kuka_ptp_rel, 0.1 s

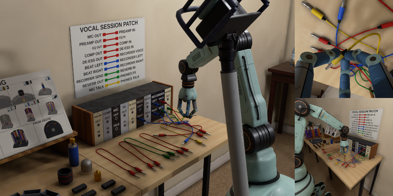R joints 17 3 110 4 56 -18, 380 -115 115, -1 0 -100, 100 -2 -1, 5, tips 0 -16 145, 7 5 144, -5 6 143. Torso joints 131. Base. Camera -597 1187 782, 65 -68 -33, -72 -69 0

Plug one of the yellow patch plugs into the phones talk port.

PTP_REL {A1 -1.12, A2 2.14, A3 -3.13, A4 -0.30, A5 0.99, A6 -8.83}
GRIP(24.0)
